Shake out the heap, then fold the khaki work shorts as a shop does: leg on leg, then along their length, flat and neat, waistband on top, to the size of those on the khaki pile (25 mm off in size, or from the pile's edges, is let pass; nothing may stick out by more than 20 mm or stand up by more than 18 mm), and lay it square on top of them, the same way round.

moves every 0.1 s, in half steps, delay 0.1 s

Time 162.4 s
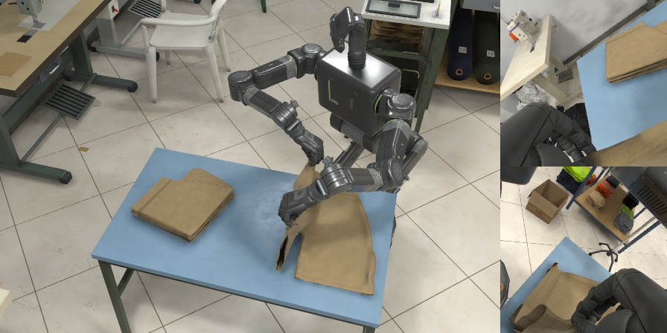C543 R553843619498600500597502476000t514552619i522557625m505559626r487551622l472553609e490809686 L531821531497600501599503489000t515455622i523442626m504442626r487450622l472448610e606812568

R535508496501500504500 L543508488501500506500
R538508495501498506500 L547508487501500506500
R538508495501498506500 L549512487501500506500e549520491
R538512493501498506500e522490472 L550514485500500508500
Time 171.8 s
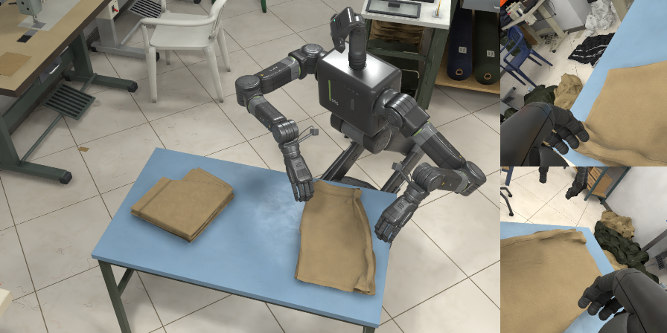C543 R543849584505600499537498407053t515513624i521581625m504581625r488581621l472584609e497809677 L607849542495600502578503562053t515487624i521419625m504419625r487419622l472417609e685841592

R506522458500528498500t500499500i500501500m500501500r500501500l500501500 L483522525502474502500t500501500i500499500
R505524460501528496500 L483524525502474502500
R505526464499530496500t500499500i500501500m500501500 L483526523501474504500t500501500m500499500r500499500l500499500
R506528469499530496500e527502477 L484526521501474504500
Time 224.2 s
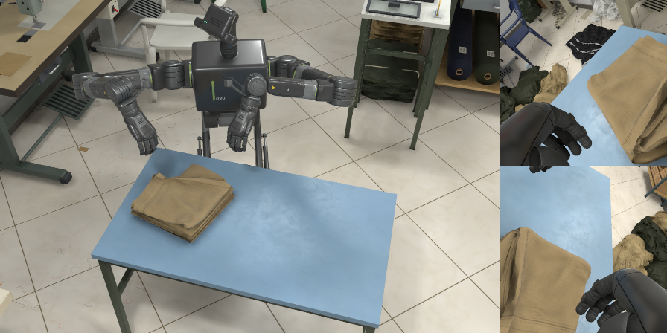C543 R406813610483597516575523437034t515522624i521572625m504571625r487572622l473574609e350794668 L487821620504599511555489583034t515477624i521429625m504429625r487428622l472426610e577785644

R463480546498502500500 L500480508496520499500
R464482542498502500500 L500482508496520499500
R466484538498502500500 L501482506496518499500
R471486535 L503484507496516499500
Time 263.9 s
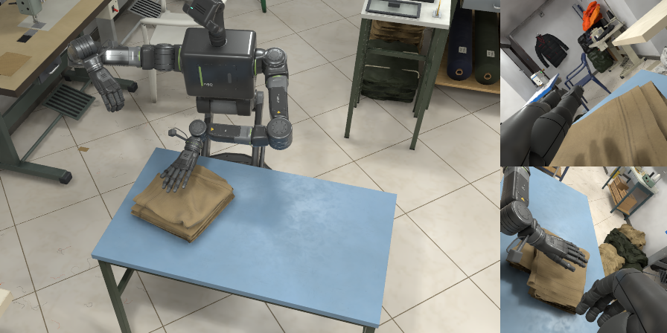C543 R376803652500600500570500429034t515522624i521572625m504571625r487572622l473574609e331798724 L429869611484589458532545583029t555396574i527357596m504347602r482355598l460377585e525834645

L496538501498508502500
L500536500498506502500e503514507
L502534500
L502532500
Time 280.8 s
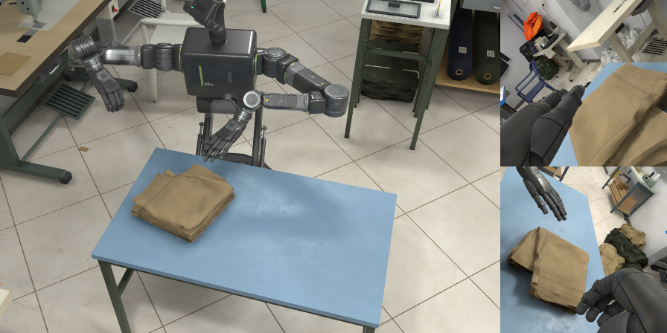C543 R376803652500600500570500429034t515522624i521572625m504571625r487572622l473574609e331798725 L472848633483597481564526573029t555396574i527357597m504347602r482355597l460377585e575807660

L496558509488494508500e500552502
L495560507488494508500e498552502
L495558505490496508500
L497556506492498509500
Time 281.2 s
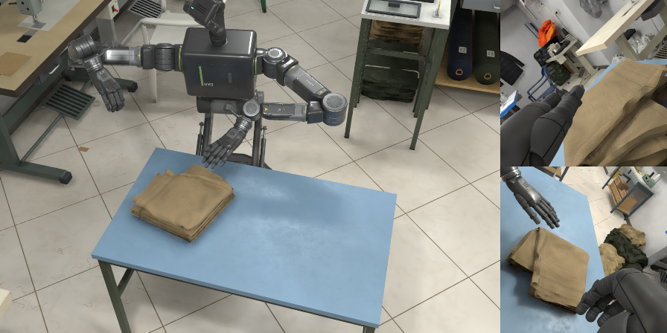C543 R376803652500600500570500429034t515522624i521572625m504571625r487572622l473574609e331798725 L470860634478594473559535573029t555396574i527357597m504347602r482355597l460377585e575818660

L497554504495498505500
L498554500
L496550497
L496548497
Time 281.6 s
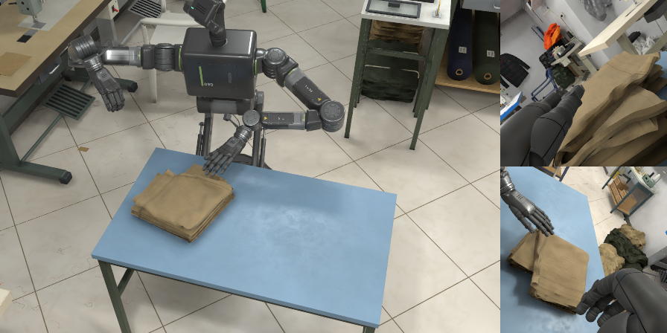C543 R376803652500600500570500429034t515522624i521572625m504571625r487572622l473574609e331798725 L469871634476592470557538572029t555396574i527357597m504347602r482355597l460377585e575828662

L498544498e495522505
L502542500e497520506
L502538502e499520506
L502536502e499522508
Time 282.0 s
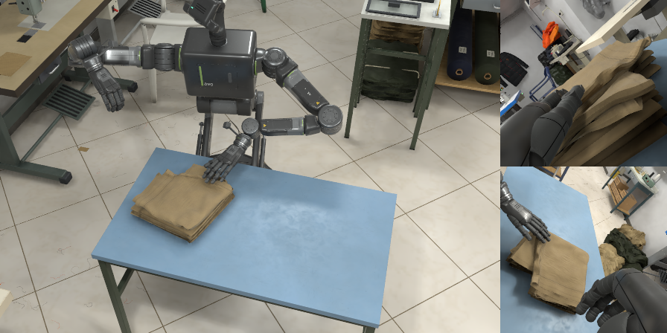C543 R376803652500600500570500429034t515522624i521572625m504571625r487572622l473574609e331798725 L469880633476592470558538572029t555396574i527357597m504347602r482355597l460377585e574833663

L502530500e499516508
L502526502e499514506
L502516502e500510502
Le500504500
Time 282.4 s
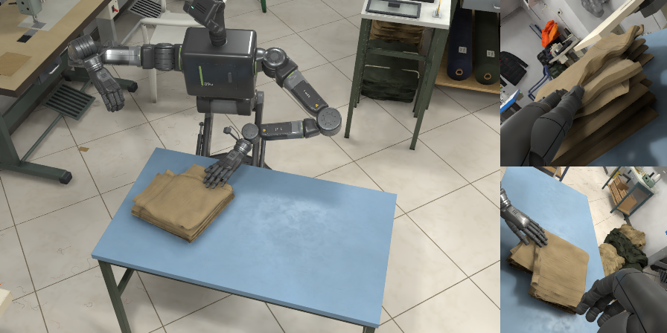C543 R376803652500600500570500429034t515522624i521572625m504571625r487572622l473574609e331798725 L469886633476592470558539572029t555396574i527357597m504347602r482355597l460377585e573837665

Lm501500500
L502500500500500500500
hold
hold
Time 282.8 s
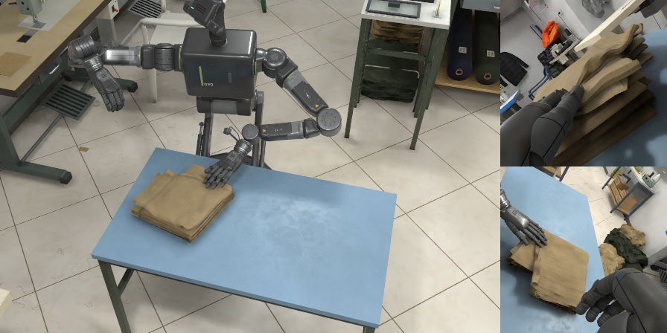C543 R376803652500600500570500429034t515522624i521572625m504571625r487572622l473574609e331798725 L469887633476592469557539572029t555396574i527357597m504347602r482355597l460377585e573838665

Li499500500
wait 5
Ll499500501
hold
Li500500501r500501501
Lm501500501l500500501
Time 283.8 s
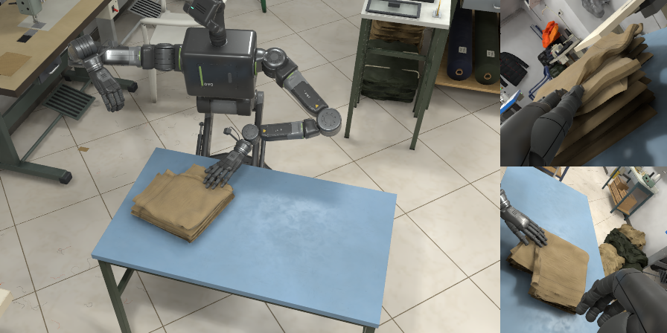C543 R376803652500600500570500429034t515522624i521572625m504571625r487572622l473574609e331798725 L469887633476592469557539572030t555396574i526356596m504347602r482355597l459377585e573838665

Ll500499499
L502498502t501501500i501500500
L502490502i501499499
L500480500m500501501l500499499
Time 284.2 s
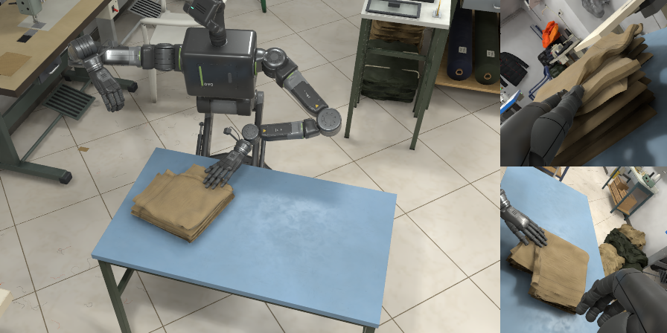C543 R376803652500600500570500429034t515522624i521572625m504571625r487572622l473574609e331798725 L469887633476592469557539572030t555396574i527356597m505346602r482355598l460376584e573838665

L500472500i500499499
L500470502t500499500m499500500
L500472502
L498472502r500500499
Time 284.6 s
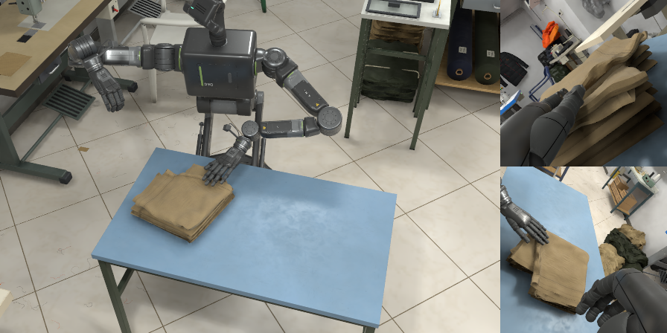C543 R376803652500600500570500429034t515522624i521572625m504571625r487572622l473574609e331798725 L468882633476592470558539572031t556396574i527355595m505347602r482356598l460376584e573836664

L493474503
L489478506
L478480510r500499500e475496479
L467482514e464500473
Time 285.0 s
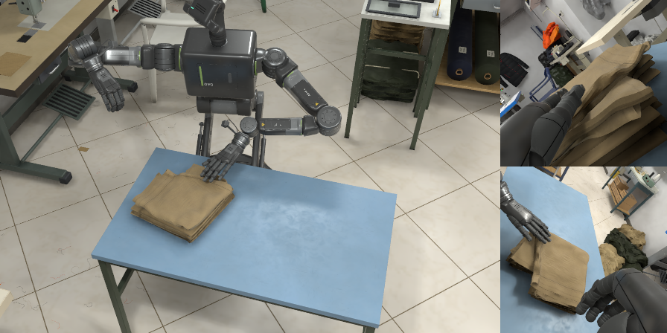C543 R376803652500600500570500429034t515522624i521572625m504571625r487572622l473574609e331798725 L467877634476592470557539572030t556396574i527355595m504347602r482356597l460376583e572834662

L460484517e457508471
L458490517e454514473
L458496517e451516477
L461502515e453518481
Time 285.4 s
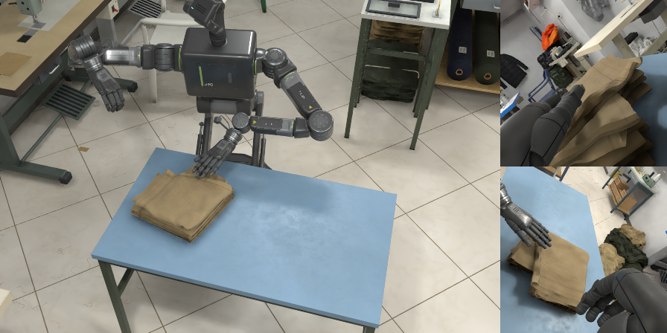C543 R376803652500600500570500429034t515522624i521572625m504571625r487572622l473574609e331798725 L458875637476592470557539572030t556396574i527355595m504347602r482355597l460376583e564835657

L461508515e452522483
L463514513e456524488
L471516511e465520493
L482516509e476516498
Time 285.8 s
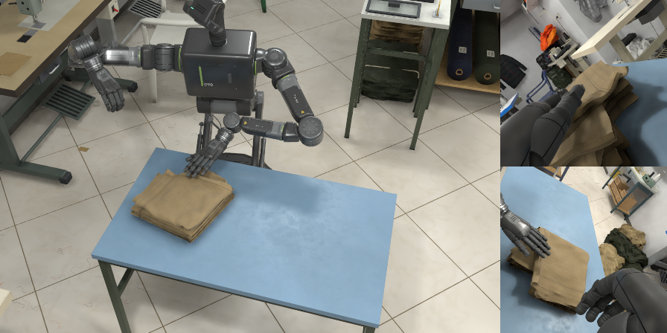C543 R376803652500600500570500429034t515522624i521572625m504571625r487572622l473574609e331798725 L450877639476592470558539572030t556396574i527355595m504347602r482355598l460376583e555839654

L493520507e487516502
L497522506e493516505
L500524502e497514507
L500524502
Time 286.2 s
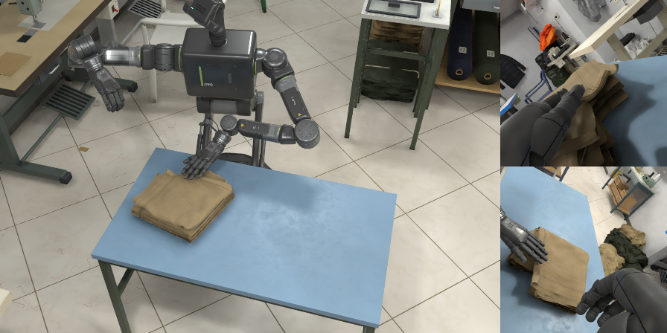C543 R376803652500600500570500429034t515522624i521572625m504571625r487572622l473574609e331798724 L448882640476592470557539572030t556396574i527355595m504347602r482355598l460376583e552842654

L502524502
L502522502
L502514500
Lm500500499
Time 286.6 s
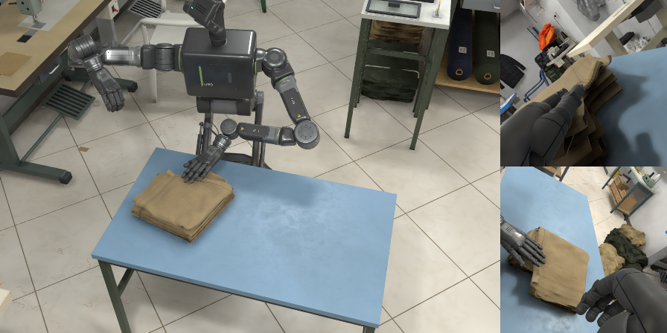C543 R376803652500600500570500429034t515522624i521572625m504571625r487572622l473574609e331798725 L448887640476592470558539572031t556396574i527355595m504346602r482355597l460376583e552845655

hold
hold
hold
Lr500501500
hold
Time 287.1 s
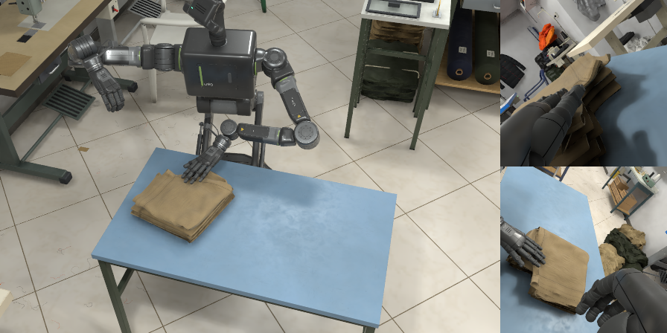C543 R376803652500600500570500429034t515522624i521572625m504571625r487572622l473574609e331798725 L448887640476592470557539572031t556396574i527355595m504346601r482355597l460376583e552846656

Lm501501501
Lm501502502
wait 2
L502486500
L502474502
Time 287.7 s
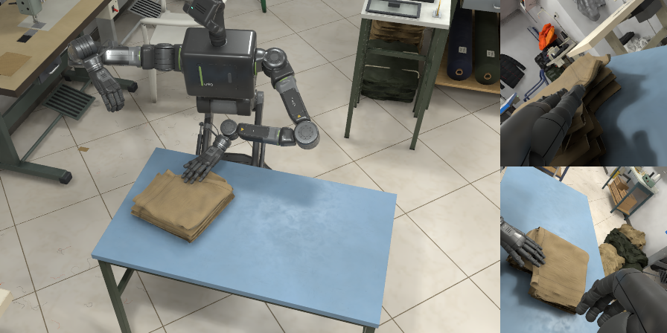C543 R376803652500600500570500429034t515522624i521572625m504571625r487572622l473574609e331798725 L448887640476592470557539572030t556396574i527355595m505347601r482355597l460376583e552846656

L502462500
L502458500m499499500e496476487
L502452500e495472485
L502448502500498500500e493472484
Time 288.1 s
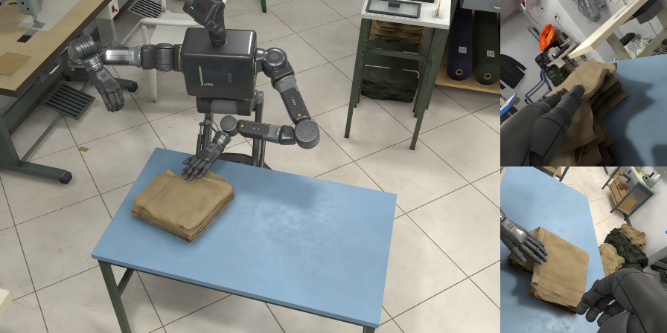C543 R376803652500600500570500429034t515522624i521572625m504571625r487572622l473574609e331798725 L448881640476592470558539572030t556396574i527355595m505347602r482356597l460376583e552843654

L502444500498496502500e492476486
L502444498495494503500e490478486
L503442494495494505500
L503444493495494503500
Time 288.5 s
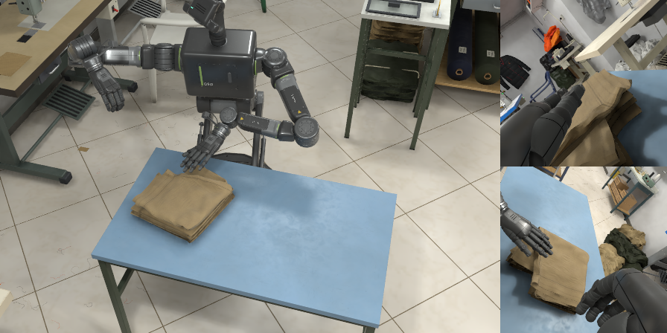C543 R376803652500600500570500429034t515522624i521572625m504571625r487572622l473574609e331798725 L448870640476591468555540573031t556396574i527355595m504346602r482356597l460376583e550838651

L504444489495492503500
L506448489495492503500
L507450487495494503500e496474489
L507456487495496503500e498474491
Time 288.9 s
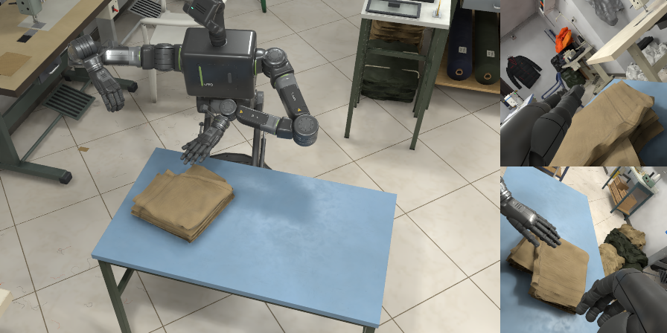C543 R376803652500600500570500429034t515522624i521572625m504571625r487572622l473574609e331798725 L449859638475590464551544574031t556396574i527355595m504346602r482356597l460376583e549834649

L505462487496496501500e497478493
L504470489498496502500e497484495
L503480493
L504492499
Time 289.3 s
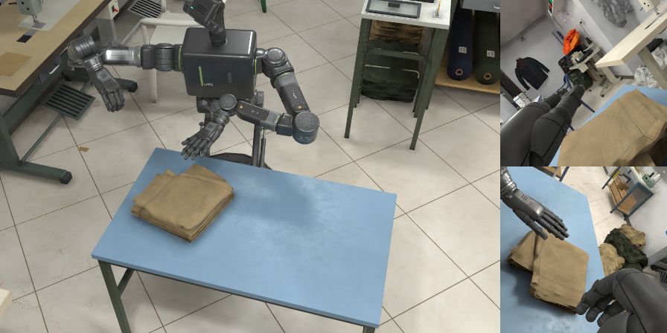C543 R376803652500600500570500429034t515522624i521572625m504571625r487572622l473574609e331798725 L449852635475589461548546575031t556396574i527355595m504346602r482356597l460376583e549829648

hold
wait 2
Lt503502501i500502502
Lt518519512i498510511m500506506r500502503
Lt521548530i496522520m500521516r502509510l502503504
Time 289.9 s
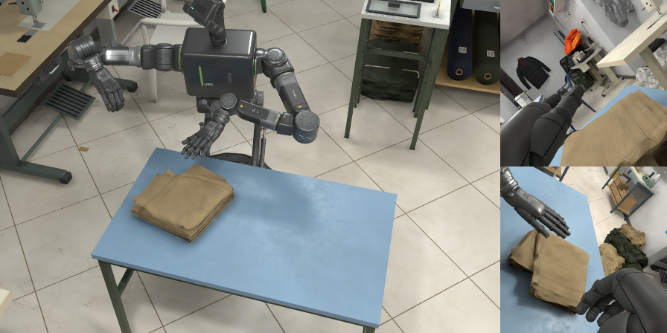C543 R376803652500600500570500429034t515522624i521572625m504571625r487572622l473574609e331798725 L450851634475589461547546575031t556396574i527355596m504346602r482356597l460376583e549829648

Lt500576544i495531523m500537520r504521517l506508510
Lt457591540i496529518m500537516r504524517l510516515
Lt442572522i498519510m500524508r503527514l510516514
Lt458540506i499509504m500513502
